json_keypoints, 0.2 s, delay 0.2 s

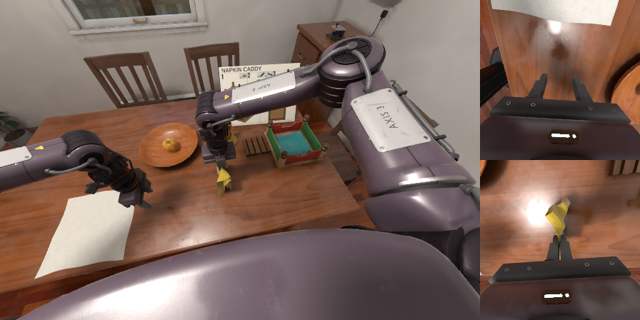R 465 -11 128, 0 0 -100, 1 -100 0, 3. L 400 271 109, 0 0 -100, 100 0 0, 51. Base. Head -12 56. Camera 126 -13 672, 54 -12 -83, -21 -98 0
{"right": {"points": [465.2, -11.2, 247.7, 464.7, 0.2, 127.7, 464.9, -22.4, 127.7]}, "left": {"points": [399.6, 271.0, 229.1, 435.3, 270.7, 109.1, 364.2, 270.6, 109.0]}, "base": [0.0, 0.0, 0.000], "head": [-0.208, 0.976]}

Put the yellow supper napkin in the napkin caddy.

{"right": {"points": [465.6, -10.8, 275.6, 465.4, -0.6, 155.6, 465.3, -20.6, 155.6]}, "left": {"points": [399.5, 271.0, 229.2, 435.3, 270.7, 109.2, 364.2, 270.6, 109.1]}, "base": [0.0, 0.1, 0.000]}
